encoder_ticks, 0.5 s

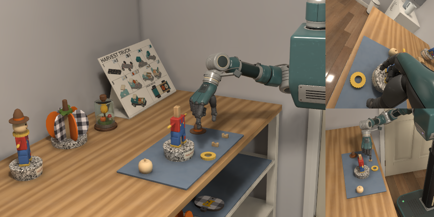R joints 26 45 -29 117 75 -79 -26, 434 -103 133, -5 3 -100, 33 94 1, 49, tips 15 3 124, 15 90 125, 6 43 74, -10 40 66, -22 39 60. Torso joints 789. Base. Camera -116 1485 816, 39 -85 -35, -92 -40 -5
2341,2560,1721,3376,2901,1154,1750,49,15,3,124,15,90,125,6,43,74,-10,40,66,-22,39,60,789,0,0,2048

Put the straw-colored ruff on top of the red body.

2368,2518,1650,3296,2961,1116,1495,49,16,3,124,15,90,125,6,43,74,-10,40,65,-21,39,60,789,0,0,2048
